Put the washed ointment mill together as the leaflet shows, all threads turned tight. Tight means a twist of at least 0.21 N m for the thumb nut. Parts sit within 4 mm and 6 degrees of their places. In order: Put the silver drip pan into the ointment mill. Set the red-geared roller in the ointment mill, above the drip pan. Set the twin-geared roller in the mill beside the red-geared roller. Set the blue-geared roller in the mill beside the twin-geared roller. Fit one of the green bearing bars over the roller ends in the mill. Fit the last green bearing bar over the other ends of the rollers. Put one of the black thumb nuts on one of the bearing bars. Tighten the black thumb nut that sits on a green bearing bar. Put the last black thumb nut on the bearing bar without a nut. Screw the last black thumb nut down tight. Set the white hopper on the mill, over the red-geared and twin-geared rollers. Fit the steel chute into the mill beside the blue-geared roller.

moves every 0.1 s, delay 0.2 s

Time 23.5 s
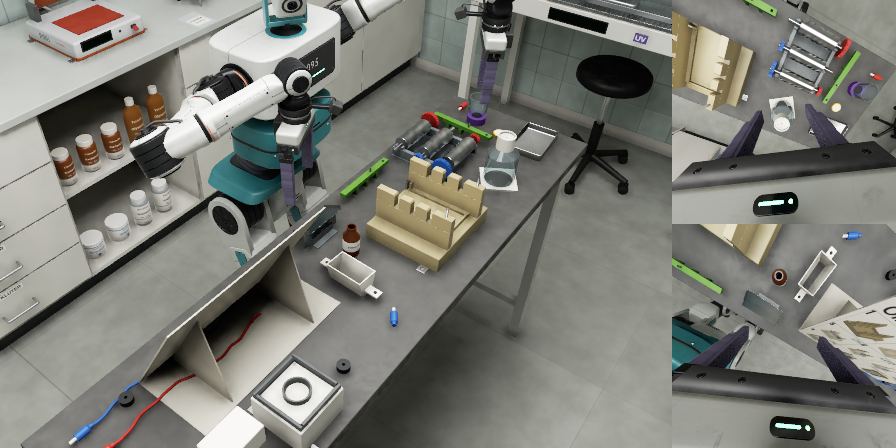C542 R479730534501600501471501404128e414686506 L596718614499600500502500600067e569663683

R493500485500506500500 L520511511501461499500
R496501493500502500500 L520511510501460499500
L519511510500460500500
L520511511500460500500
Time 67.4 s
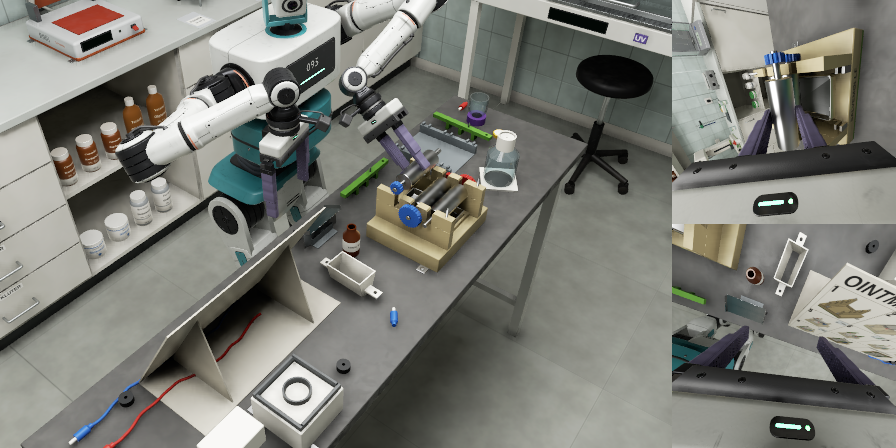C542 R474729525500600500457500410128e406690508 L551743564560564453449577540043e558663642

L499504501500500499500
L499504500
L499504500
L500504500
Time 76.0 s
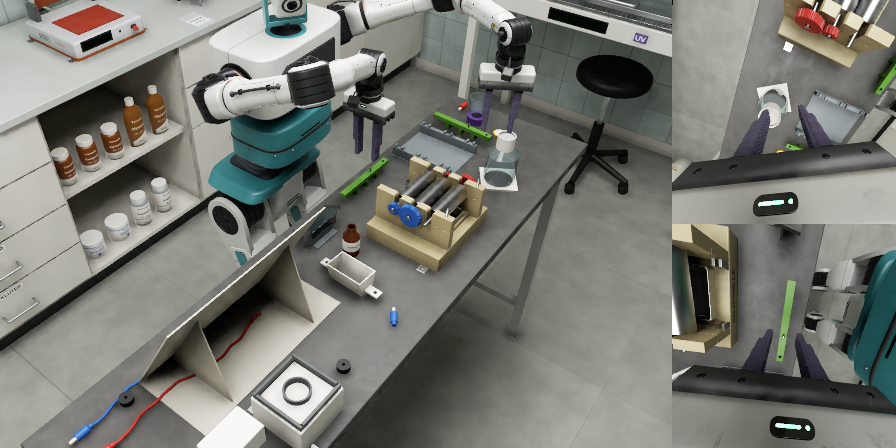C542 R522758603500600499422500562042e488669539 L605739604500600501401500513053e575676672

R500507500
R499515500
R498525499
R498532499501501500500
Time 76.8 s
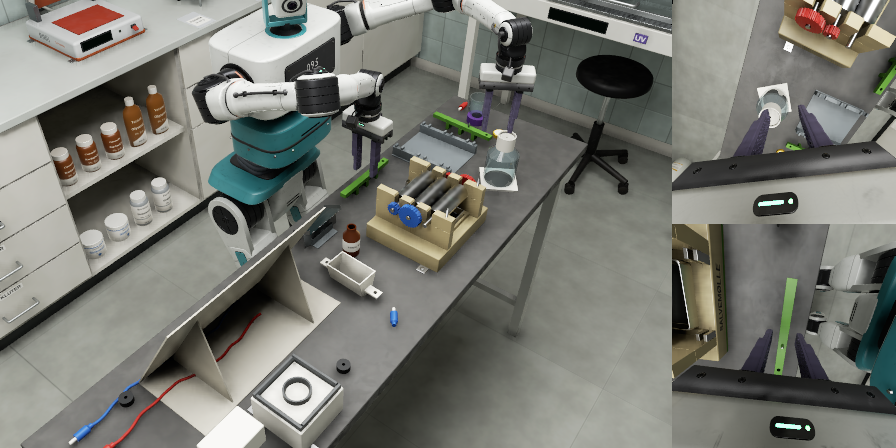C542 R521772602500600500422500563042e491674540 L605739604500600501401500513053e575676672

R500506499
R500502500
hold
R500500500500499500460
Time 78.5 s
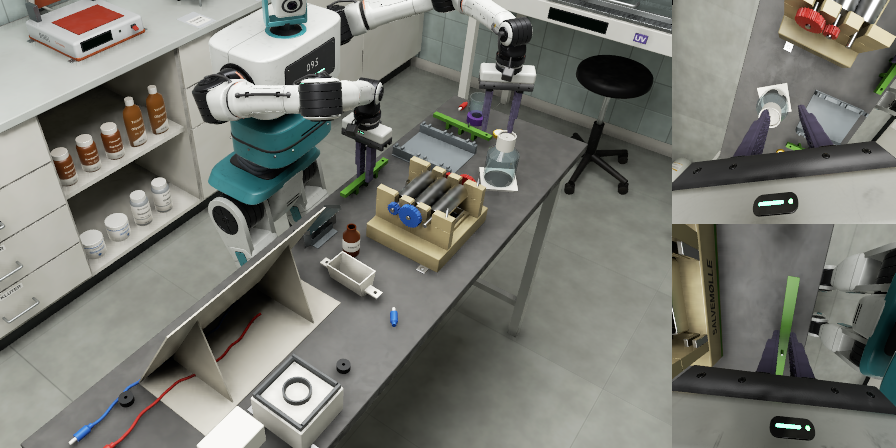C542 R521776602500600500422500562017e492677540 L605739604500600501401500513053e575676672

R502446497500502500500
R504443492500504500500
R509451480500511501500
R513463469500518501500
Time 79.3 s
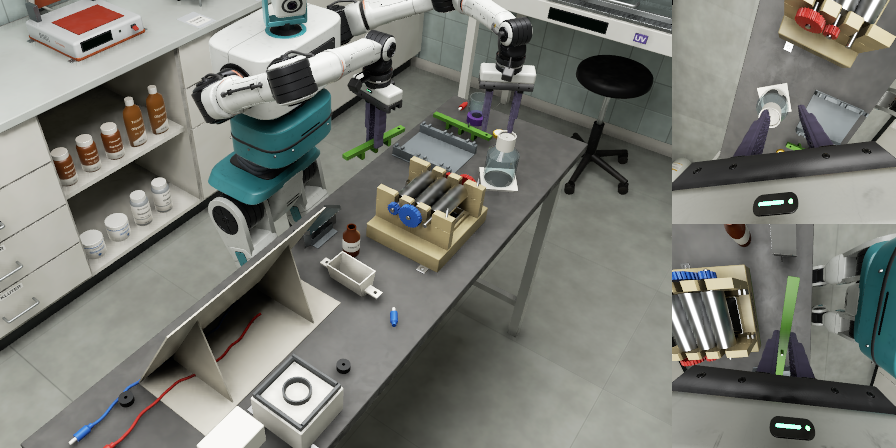C542 R526740590500600501441499580017e478662533 L605739604500600501401500513053e575676672

R516496465499533500500
R516497465500533500500
R517497465500532499500
R517498465499532499500e496497499
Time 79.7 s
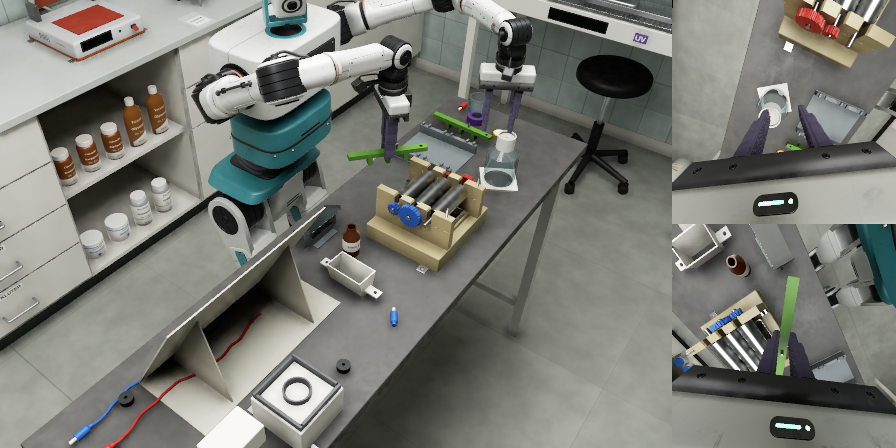C542 R533737574499600500485500599017e474661530 L605739604500600501401500513053e575676672

R517498464499532500500e498497501
R517497463499530500500 L500500500
R516499463499525500500
R515501467499520500500
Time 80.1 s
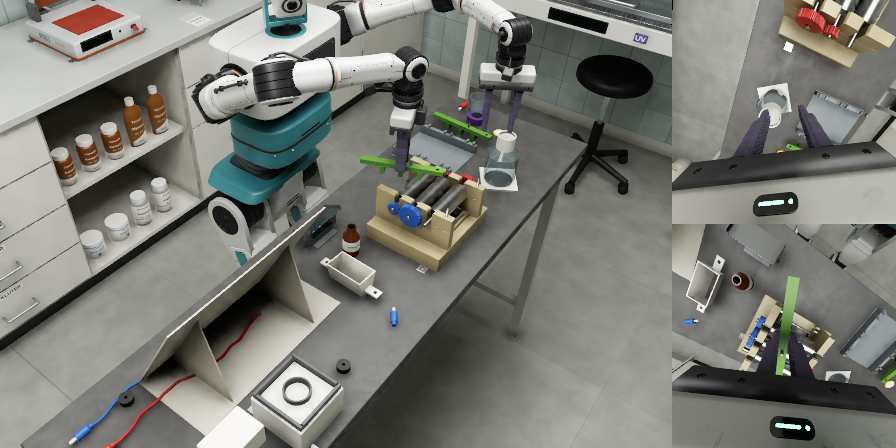C542 R540736559500600500534500594017e472661529 L605739604500600501401500513053e575676672

R511504477500513499500
R506508488500506499500
R502509495
R501508498499500500500
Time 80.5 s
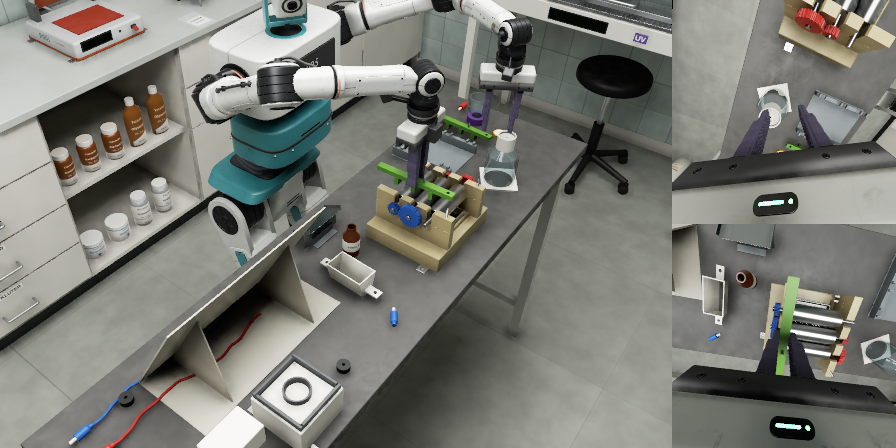C542 R547736545500600500561500579017e473663528 L605739604500600501401500513053e575676672

R500505500
R500502501500500500500
hold
R500500500
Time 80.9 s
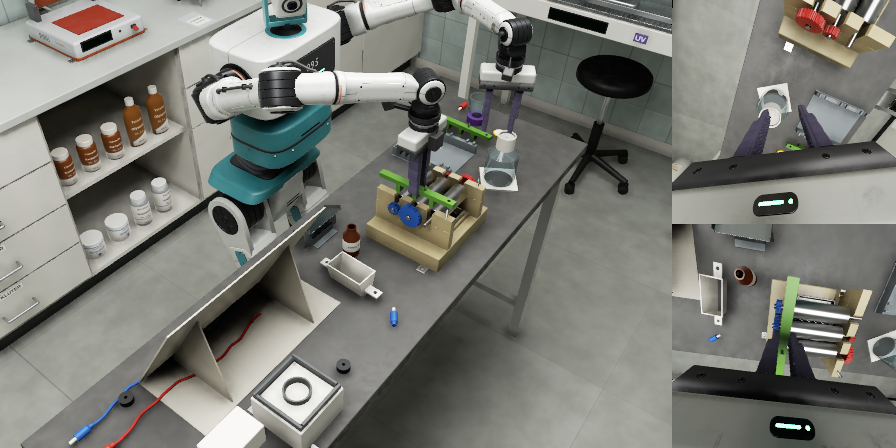C542 R547740543500600500562500578017e474665528 L605739604500600501401500513053e575676672

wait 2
R500501500
R500503500
R500505500
R500505500
R500505500
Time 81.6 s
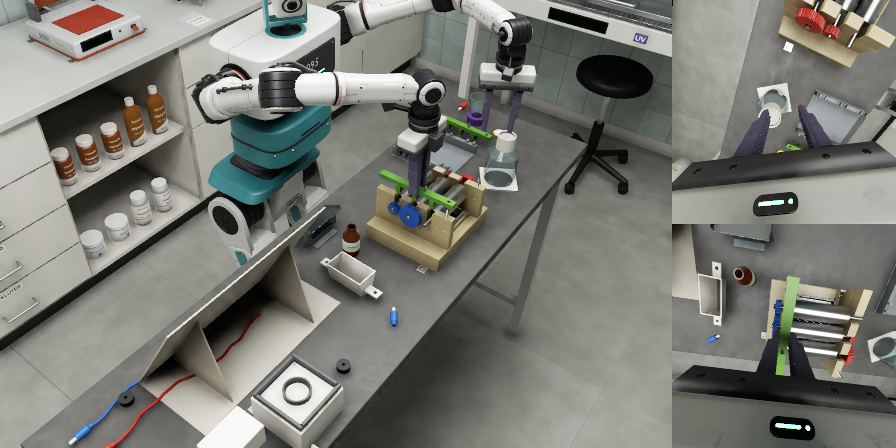C542 R547741543500600500562500578017e474665527 L605739604500600501401500513053e575676672

R500505500
R500505500
R500505500
R500505500
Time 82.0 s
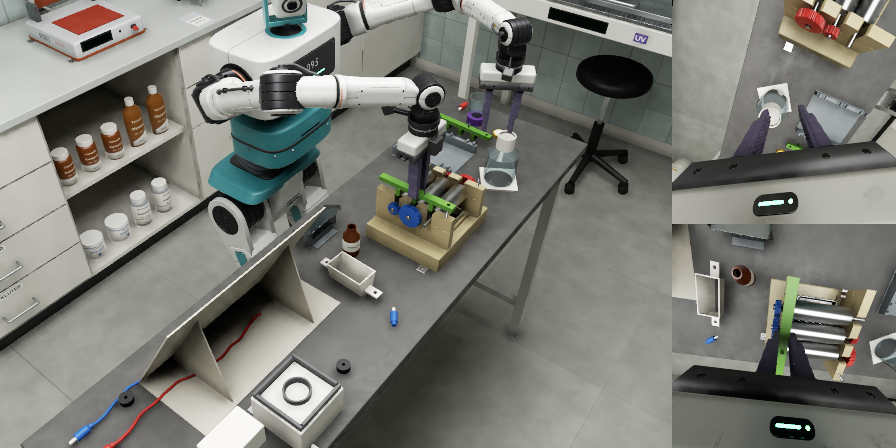C542 R547743543500600500562500578017e474666527 L605739604500600501401500513053e575676672

R500505499
R500505499
R500506500
R500506501
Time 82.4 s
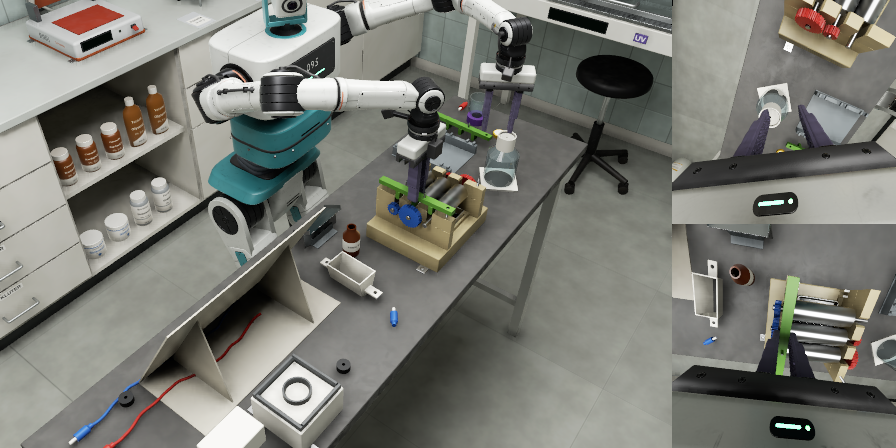C542 R547745543500600500562500578017e475667527 L605739604500600501401500513053e575676672

R500505501
R500504500
R500503500
R500502500
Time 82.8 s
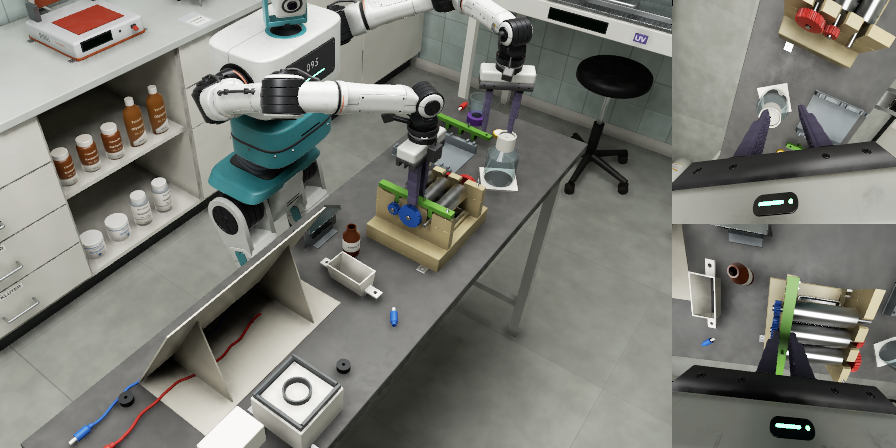C542 R547748543500600500562500578017e475668526 L605739604500600501401500513053e575676672

hold
hold
R500501500500500500513
hold
hold
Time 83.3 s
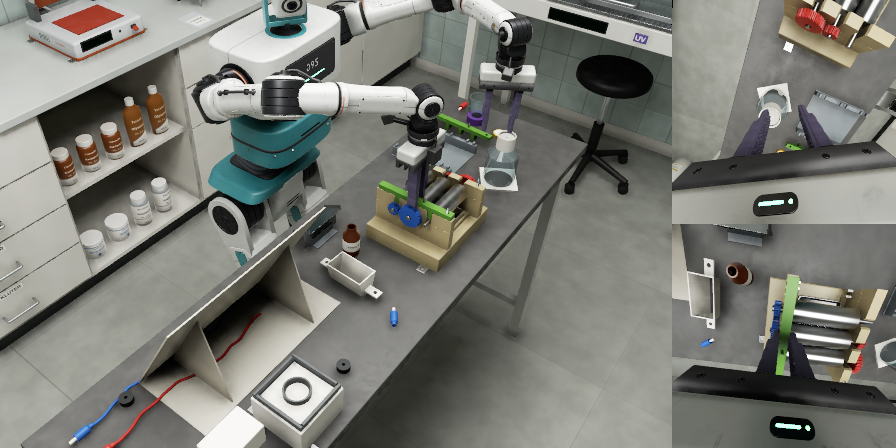C542 R547749543500600500562500578017e475668526 L605739604500600501401500513053e575676672

hold
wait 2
R500492500 L499497506500499500489
R500483499 L498495515500496500500
R497474495 L496500529500490500500
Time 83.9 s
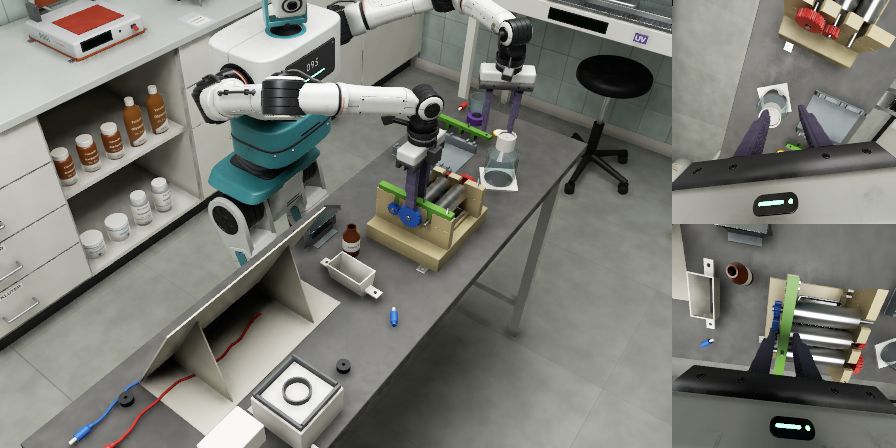C542 R547749543500600500562500578030e475668526 L605739604500600501401500513053e575676672

R492471488 L495508541500485500500
R485482475 L494513547500480500500
R478498464e476499484 L493514550500476501500
R475510460 L493514550500473501500
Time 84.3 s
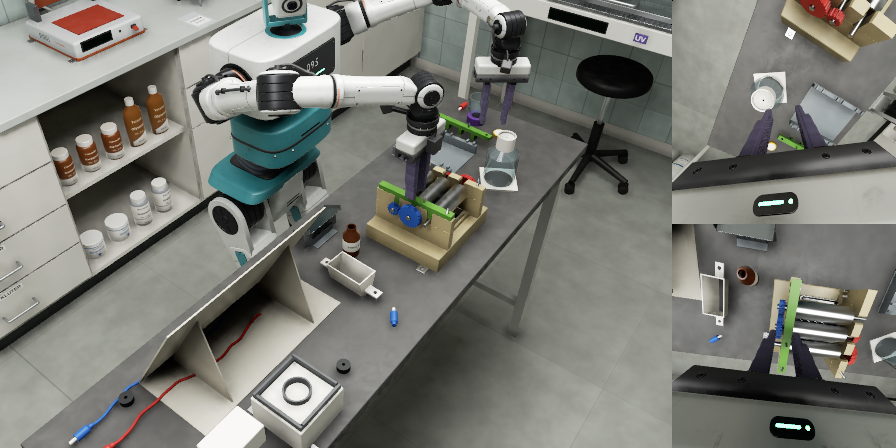C542 R546739541500600500562500578030e472665526 L604739615501600500400501499042e575676684

R476515463 L493514550500473500500e488511546
R482513472 L493515550500473501500e485512544
R489509482 L494515550500474501500
R495504492 L494515549501477501500
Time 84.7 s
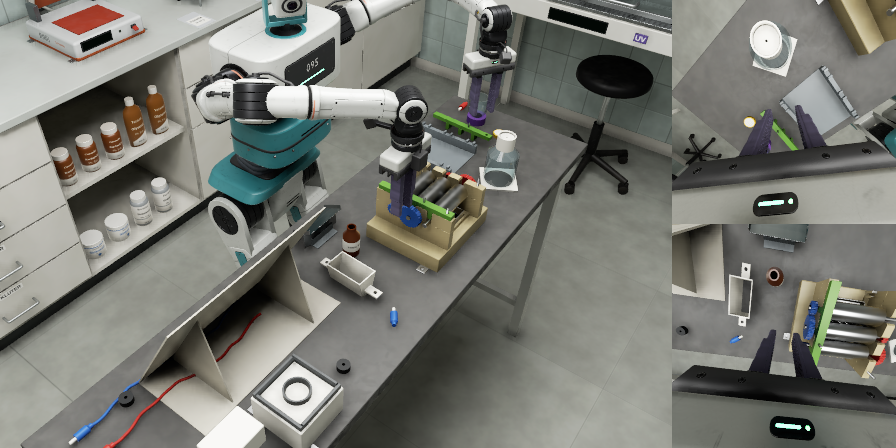C542 R536741525500600500562500578030e461666518 L601745637501600500408501462042e571681706

R499501498 L494514546501480500500
L495512536501486500500
L496511524500492500500
L498511513
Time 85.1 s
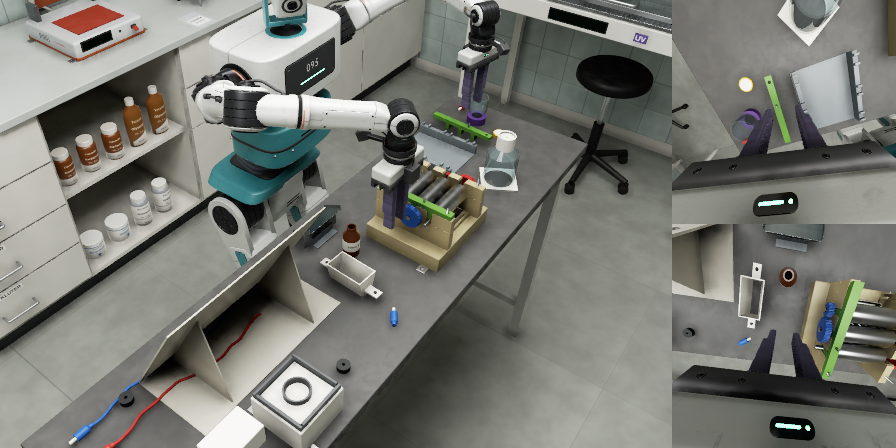C542 R533744520500600500562500578030e458668516 L598752658500600500427500432042e563689725

L500510505501499501500
L500507501
hold
hold
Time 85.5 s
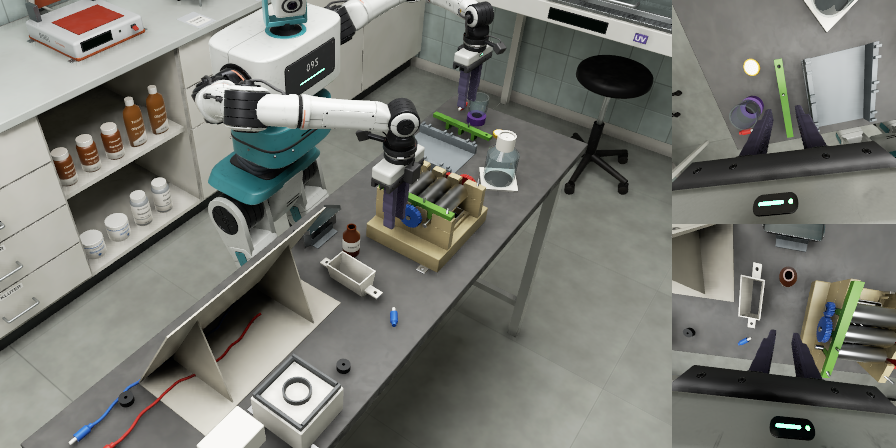C542 R533744520500600500562500578030e458668516 L597757665500600500432500426042e559694730

hold
L500507499
L499515499500500499500
L498526500
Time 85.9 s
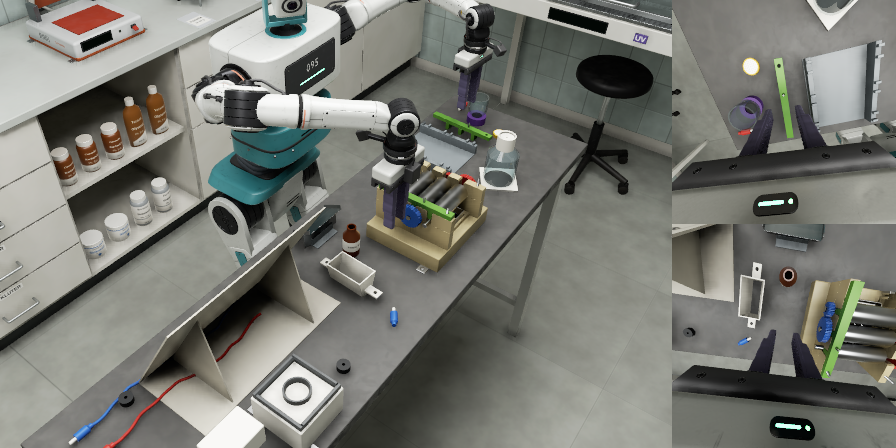C542 R533744520500600500562500578030e458668516 L597758665500600500432500426042e559694730

L498533500
L499532500
L499526500499499500500
L500519500
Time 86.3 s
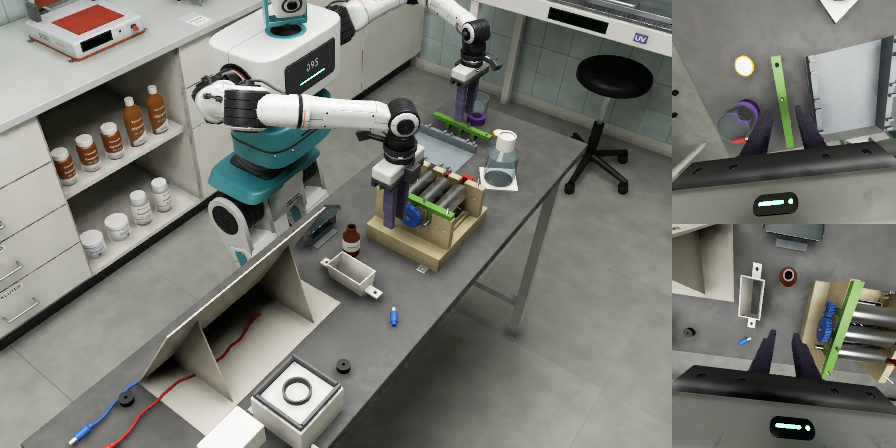C542 R533744520500600500562500578030e458668516 L597769665500600500432500426042e559696730

L500513500
L500506500
L500502500
hold
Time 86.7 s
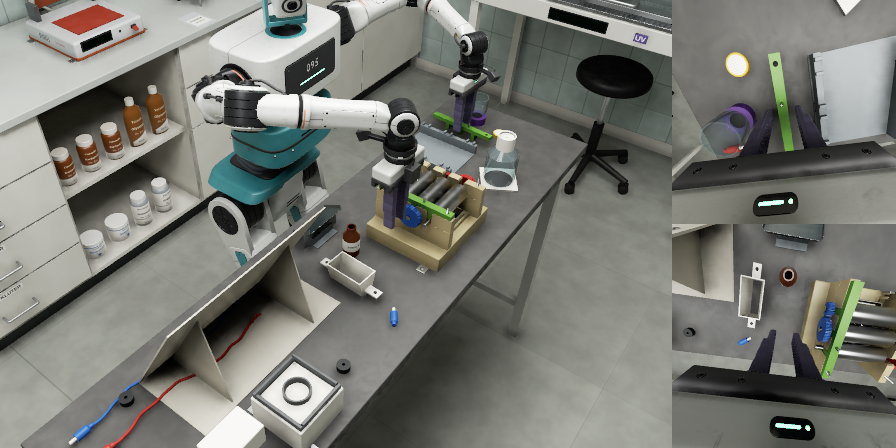C542 R533744520500600500562500578030e458668516 L597777665500600500433500426042e560697730

L500500500500500500460
L500500500500500500460
L500500500500500500460
hold
L500500500500500500474
hold
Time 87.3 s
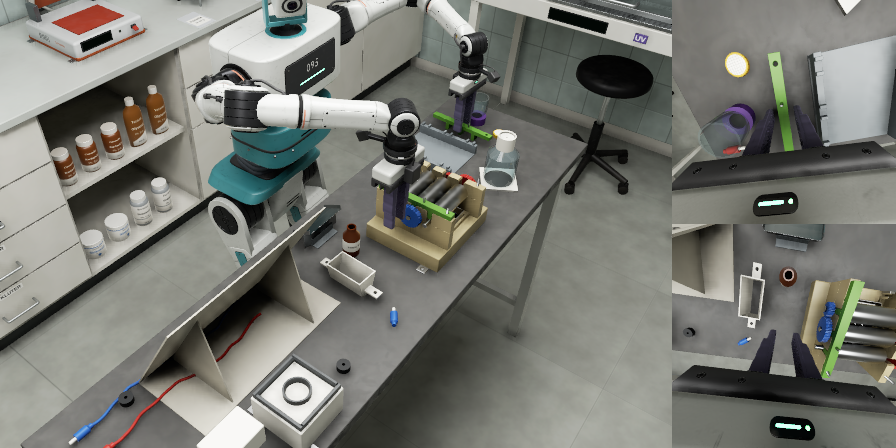C542 R533744520500600500562500578030e458668516 L597777665500600499433500426026e560697730

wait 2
L500491500
L500481500
L500465500
L500452499
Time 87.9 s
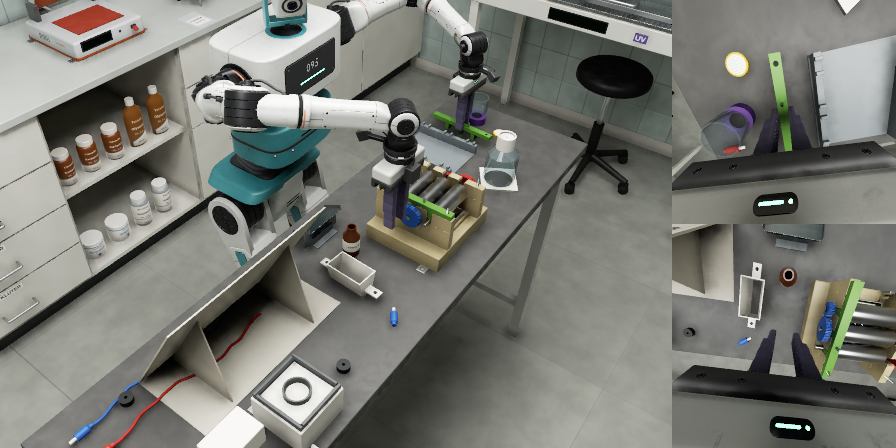C542 R533744520500600500562500578030e458668516 L597776665500600499433500426017e560697730

L498446494
L496448487
L492456470
L487466453501499500500e520470466
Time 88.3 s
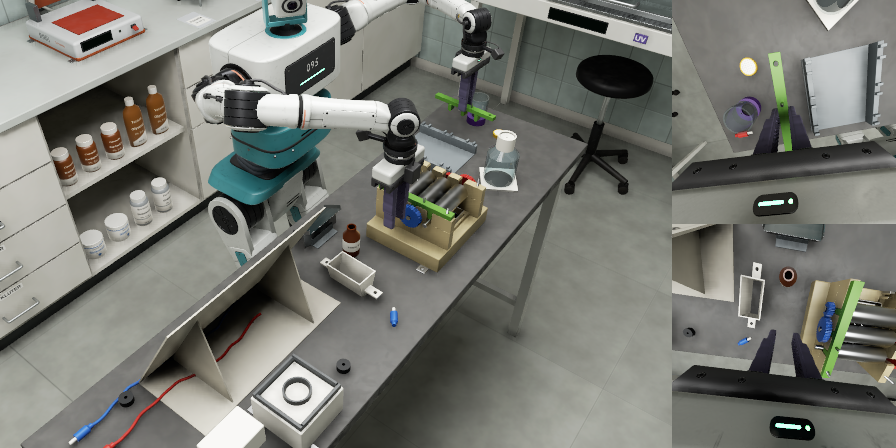C542 R533744520500600500562500578030e458668516 L596757664501600499433500426017e559695730

L484476442e521467458
L483483439500499500500e519471453
L483488438e516475450
L483489438499499500500
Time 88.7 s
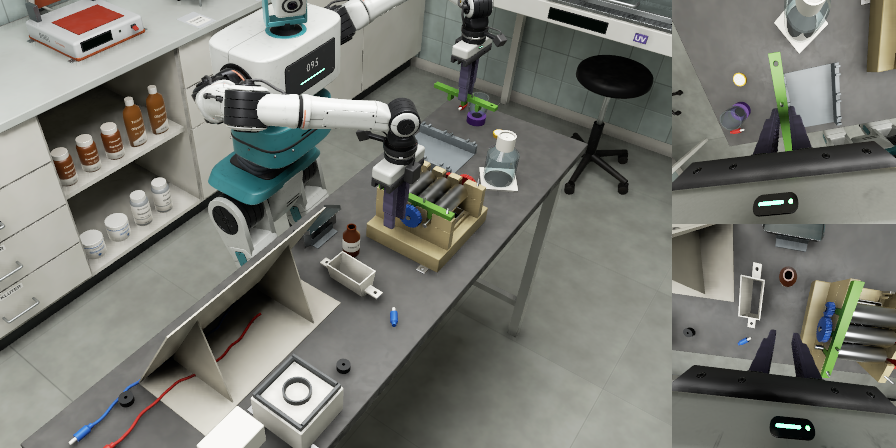C542 R533744520500600500562500578030e458668516 L591741646501600501434501425017e567683716

L483488437499498500500
L483489437
L483489437499499500500
L483489437499498500500
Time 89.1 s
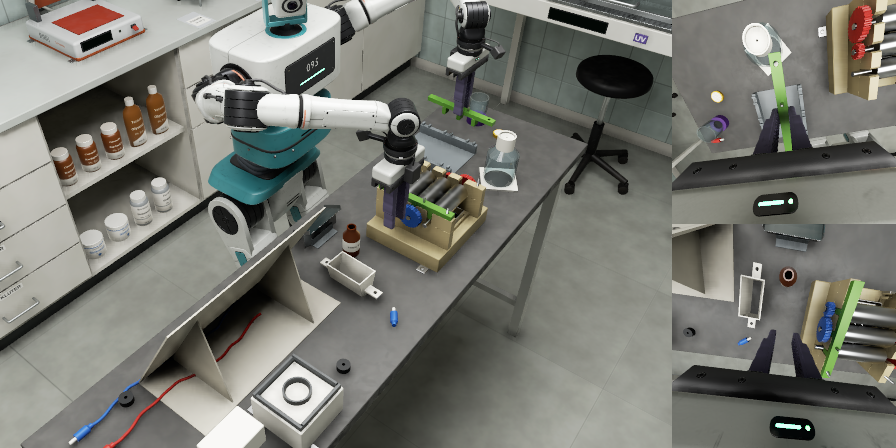C542 R533744520500600500562500578030e458668516 L583736619500600501435501424017e572673692

L483490437e490490440
L483494438e486493441
L485504446
L489514456499499499500
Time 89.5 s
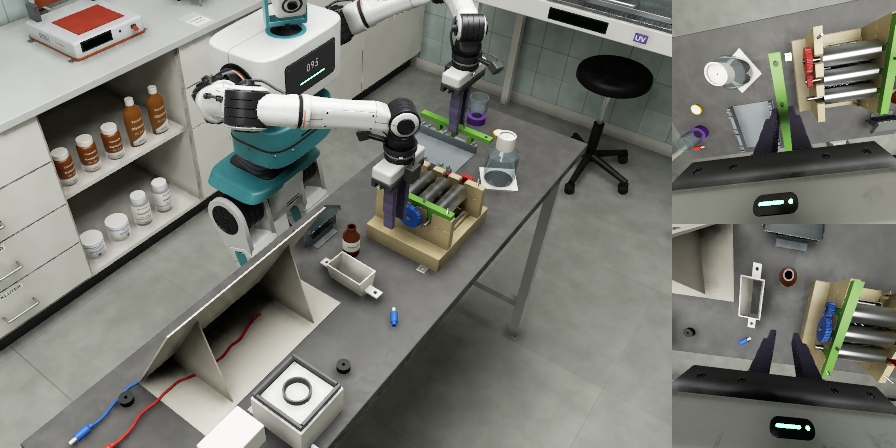C542 R533744520500600500562500578030e458668516 L575731591500600501437501422017e570668666

L495518473
R500500500 L499517489
L500514498
L500510501
